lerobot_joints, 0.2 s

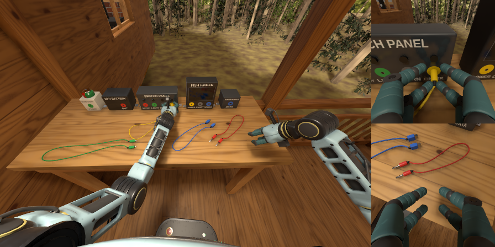R joints 9 55 -4 124 61 -83 94, 479 -279 119, 44 24 -86, 47 -88 0, 20, tips 19 -18 131, 19 18 131, -19 18 131, -19 -18 131. L joints 25 -8 -10 72 -32 -30 121, 721 141 64, 95 5 -32, 5 -100 -1, 23, tips 19 20 131, 19 -19 131, -19 -7 131, -19 13 131. Torso joints 706. Base. Camera 134 5 565, 66 5 -75, 8 -100 0
{"right_j1.pos": 9.3, "right_j2.pos": 55.3, "right_j3.pos": -4.4, "right_j4.pos": 123.5, "right_j5.pos": 61.0, "right_j6.pos": -82.9, "right_j7.pos": 93.7, "right_grip.pos": 18, "right_thumb_x.pos": 18.6, "right_thumb_y.pos": -18.0, "right_thumb_z.pos": 131.2, "right_index_x.pos": 18.6, "right_index_y.pos": 18.0, "right_index_z.pos": 131.2, "right_middle_x.pos": -18.6, "right_middle_y.pos": 18.0, "right_middle_z.pos": 131.2, "right_ring_x.pos": -18.6, "right_ring_y.pos": -18.0, "right_ring_z.pos": 130.9, "left_j1.pos": 25.3, "left_j2.pos": -7.6, "left_j3.pos": -10.1, "left_j4.pos": 71.6, "left_j5.pos": -32.0, "left_j6.pos": -30.1, "left_j7.pos": 120.8, "left_grip.pos": 20, "left_thumb_x.pos": 18.6, "left_thumb_y.pos": 19.5, "left_thumb_z.pos": 131.2, "left_index_x.pos": 18.6, "left_index_y.pos": -19.4, "left_index_z.pos": 131.0, "left_middle_x.pos": -18.6, "left_middle_y.pos": -6.8, "left_middle_z.pos": 131.2, "left_ring_x.pos": -18.6, "left_ring_y.pos": 13.3, "left_ring_z.pos": 131.1, "t1.pos": 706.4, "forward.pos": 0.0, "left.pos": 0.0, "turn_left.pos": 0.0}

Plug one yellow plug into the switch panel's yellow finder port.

{"right_j1.pos": 9.4, "right_j2.pos": 55.2, "right_j3.pos": -4.5, "right_j4.pos": 123.4, "right_j5.pos": 61.0, "right_j6.pos": -82.9, "right_j7.pos": 93.7, "right_grip.pos": 18, "right_thumb_x.pos": 18.6, "right_thumb_y.pos": -18.5, "right_thumb_z.pos": 131.7, "right_index_x.pos": 18.6, "right_index_y.pos": 17.6, "right_index_z.pos": 131.3, "right_middle_x.pos": -18.6, "right_middle_y.pos": 17.6, "right_middle_z.pos": 131.3, "right_ring_x.pos": -18.6, "right_ring_y.pos": -17.7, "right_ring_z.pos": 131.3, "left_j1.pos": 25.4, "left_j2.pos": -7.5, "left_j3.pos": -10.1, "left_j4.pos": 71.5, "left_j5.pos": -31.8, "left_j6.pos": -30.3, "left_j7.pos": 120.6, "left_grip.pos": 18, "left_thumb_x.pos": 18.6, "left_thumb_y.pos": 17.8, "left_thumb_z.pos": 131.2, "left_index_x.pos": 18.6, "left_index_y.pos": -18.5, "left_index_z.pos": 131.0, "left_middle_x.pos": -18.6, "left_middle_y.pos": -25.8, "left_middle_z.pos": 130.2, "left_ring_x.pos": -18.6, "left_ring_y.pos": 21.3, "left_ring_z.pos": 131.1, "t1.pos": 706.4, "forward.pos": -0.1, "left.pos": 0.0, "turn_left.pos": 0.0}
